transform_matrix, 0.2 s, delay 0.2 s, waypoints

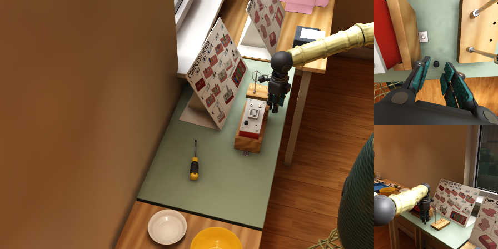R 539 -450 50, -1 0 -100, -22 -98 0, 35. Base. Camera 286 888 1393, 31 -60 -74, -91 -42 -4
matrix: 0.977 -0.215 -0.010 0.539 -0.215 -0.977 0.003 -0.450 -0.010 -0.001 -1.000 0.050; gripper: 0.035
base: 0.000 0.000 0.000

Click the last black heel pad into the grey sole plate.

matrix: 0.976 -0.216 -0.009 0.541 -0.216 -0.976 0.003 -0.451 -0.009 -0.001 -1.000 0.035; gripper: 0.028
